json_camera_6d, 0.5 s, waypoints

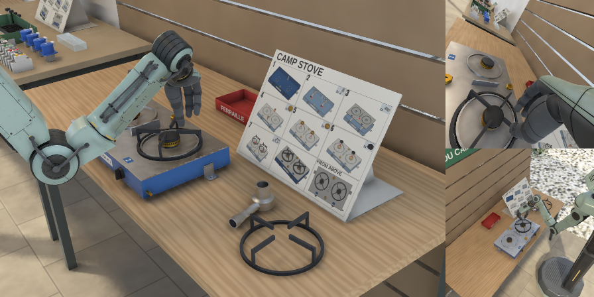R -105 -85 1409, 7 83 55, 6 -55 83, 24, tips 19 34 149, 27 77 150, 5 78 150, -16 78 145. Base. Camera 1558, -6 -88 -47
{"arm": {"position": [-0.105, -0.085, 1.409], "rotation": [-0.996, 0.022, 0.089, 0.062, -0.553, 0.831], "gripper": 0.024, "thumb": [0.019, 0.034, 0.149], "index": [0.027, 0.077, 0.150], "middle": [0.005, 0.078, 0.150], "ring": [-0.016, 0.078, 0.145]}, "base": [0.000, 0.000, 0.000]}

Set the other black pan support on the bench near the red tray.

{"arm": {"position": [-0.102, -0.057, 1.426], "rotation": [-0.996, 0.021, 0.089, 0.062, -0.554, 0.830], "gripper": 0.007, "thumb": [0.020, 0.044, 0.149], "index": [0.027, 0.069, 0.150], "middle": [0.005, 0.069, 0.150], "ring": [-0.016, 0.071, 0.145]}, "base": [0.000, 0.000, 0.000]}
